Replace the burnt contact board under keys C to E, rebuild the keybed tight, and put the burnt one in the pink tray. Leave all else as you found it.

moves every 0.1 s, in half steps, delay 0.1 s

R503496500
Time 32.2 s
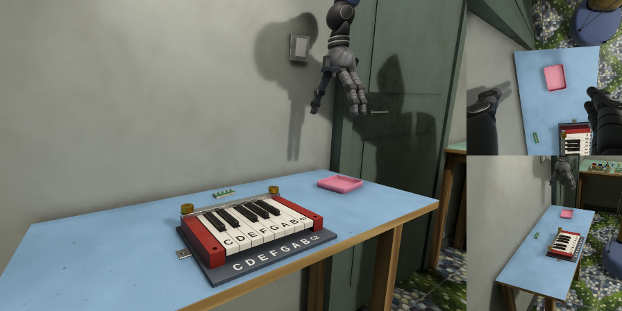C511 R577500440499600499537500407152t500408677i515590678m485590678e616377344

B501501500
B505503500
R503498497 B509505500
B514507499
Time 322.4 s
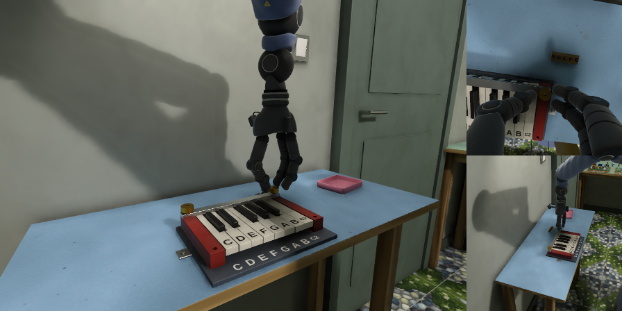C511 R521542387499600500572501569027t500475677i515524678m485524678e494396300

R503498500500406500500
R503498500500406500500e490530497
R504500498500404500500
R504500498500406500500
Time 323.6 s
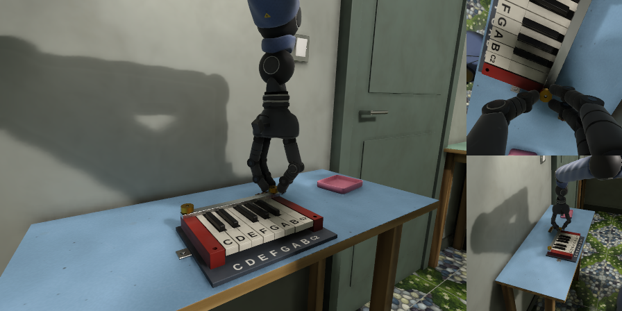C511 R522543387500600500427500568016t500480677i515518679m485519679e489411294

R503498500499520502500t500516493i500489495m500486495
R501498498499556502500t500518492i500486494m500485494e503482513
R501496498502584501500t500515494i500489496m500487496
R501496498502594501500t500516493i500488495m500488495e507476513
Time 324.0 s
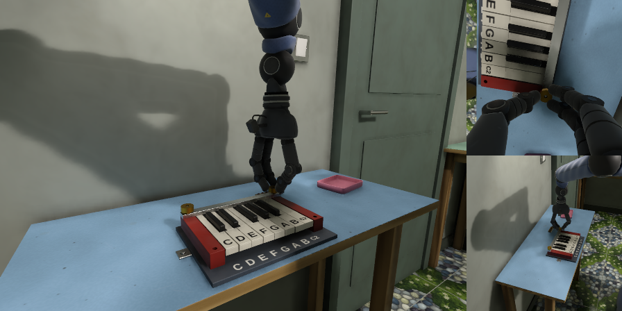C511 R522543387499600500465500594011t500482676i515516677m485516678e490407296

R501496498500596500500i500489496
R503496500500594500500
R503498500500594500500t500515494e506480515
R503498500500596500500
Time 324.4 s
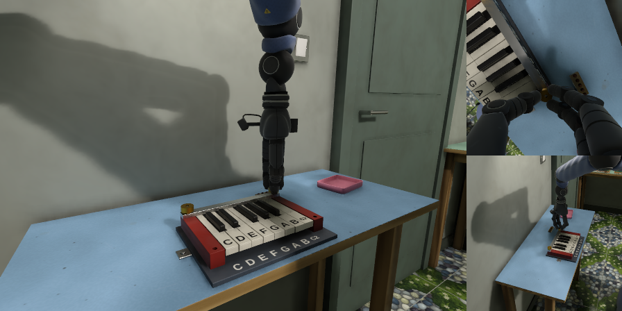C511 R521543387499600499528501596010t500483675i515516677m485515677e492401298

R503498500500594500500e507476516
R504498501500594500500
R504498501500594500500e508478519
R506498499501596498500t500512495i500491496m500492497
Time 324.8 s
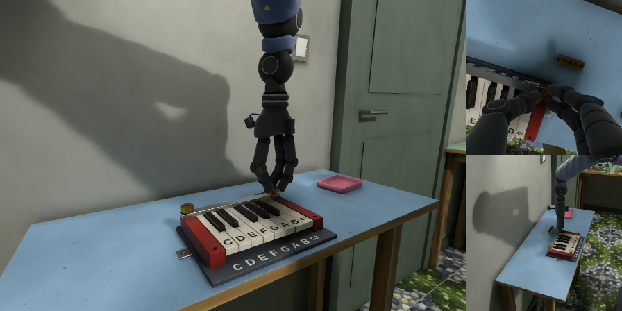C511 R521543387499600499585501553010t500483676i515515677m485514677e494395302

R506498499501594498500t500509497i500494498m500495499e509480518
R506498499500594500500t500505498i500497499m500499500
R506498499500594500500t500503499i500499500m500500501
R506498499501596498500e510478519
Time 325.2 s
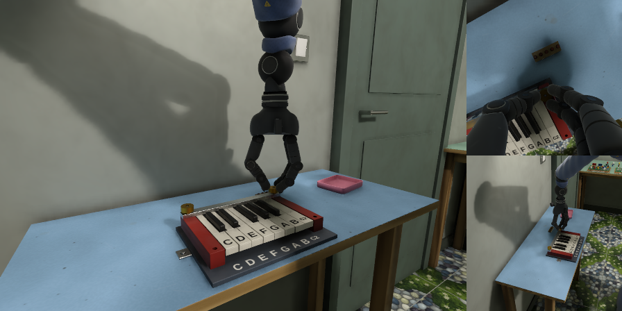C511 R521543387499600499599501484011t500481676i515515677m485515677e497389306

R506498499501596498500
R506498499500594500500
R506500499500594500500e513480526
R506500499501596498500
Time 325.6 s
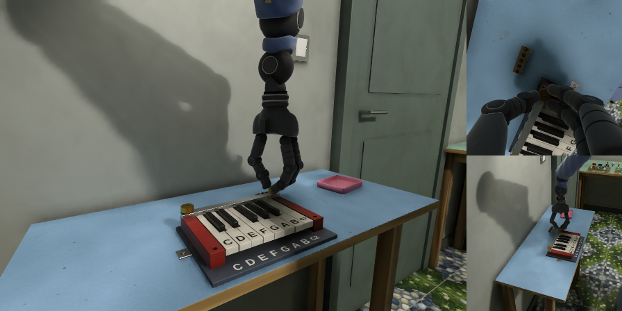C511 R521543387499600499563500422012t500481676i515515677m485515678e500382310

R507498498501594498500
R505498497500594500500e516480528
R504500498500594500500
R507500498500594500500
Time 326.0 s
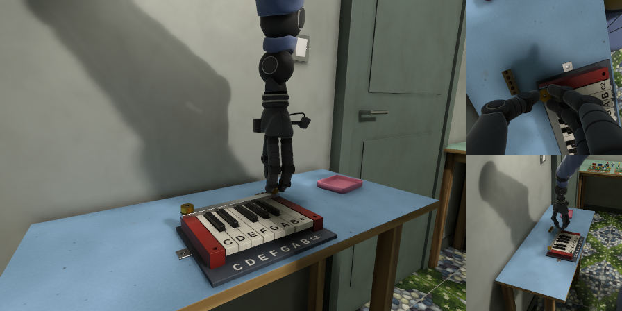C511 R521543388499600500495500400012t500481676i515515677m485516678e504376314

R505500497500594500500e516480531
R505500497500596500500
R505500497500596500500i500501500m500497499
R504500495500594500500
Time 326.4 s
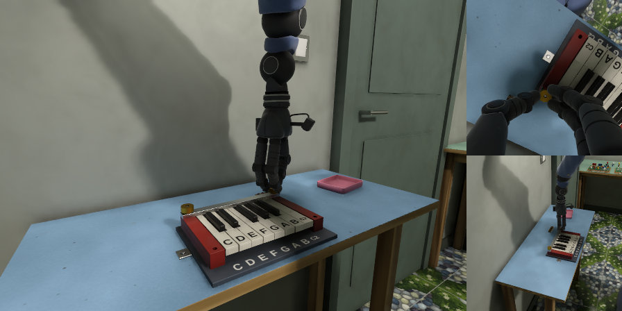C511 R522543387499600500430499429012t500482676i515514677m485518679e508370320

R503500497500594500500e519482534
R501500498500596500500i500502501m500494498
R503500497500596500500
R503500497500594500500
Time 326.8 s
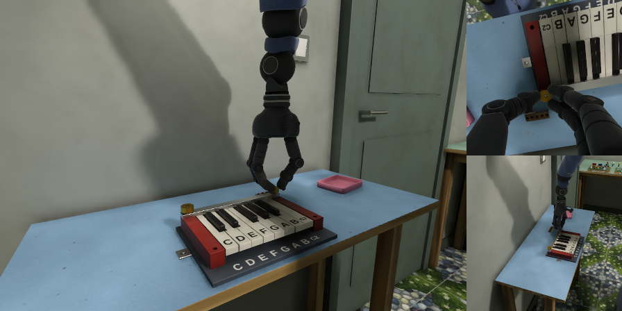C511 R522543387499600500400499502012t500482676i515515677m485517678e513365325

R503498497500582500500e519488534
R503500497500546500500
R503500500500514500500
R503500500500502500500
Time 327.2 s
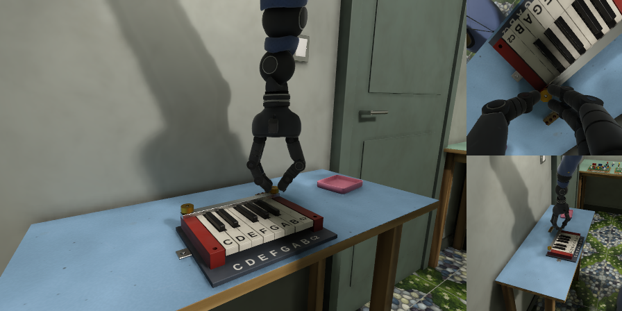C511 R522543387499600500405499531012t500482676i515515677m485518678e516362328

hold
Rt500502499m500496498
Rt500501500i500501500m500499500
R503498500t500499500m500501500
Rt500497500i500503500m500503500
Rt500496500i500504500m500504500
Rt500495500i500507500m500506500
